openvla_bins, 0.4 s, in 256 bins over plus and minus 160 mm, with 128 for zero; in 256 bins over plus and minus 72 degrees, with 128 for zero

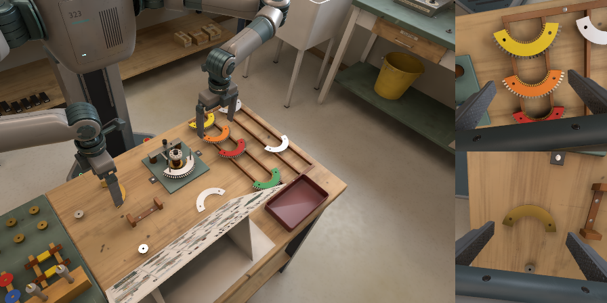R -352 100 889, -9 65 76, 65 61 -45, 128. L -43 -93 1089, -9 65 76, 74 -46 48, 128. Base. Camera 821, 9 -65 -76

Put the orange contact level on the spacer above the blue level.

128 128 128 128 128 128 255 129 138 141 128 128 128 255 128 128 128
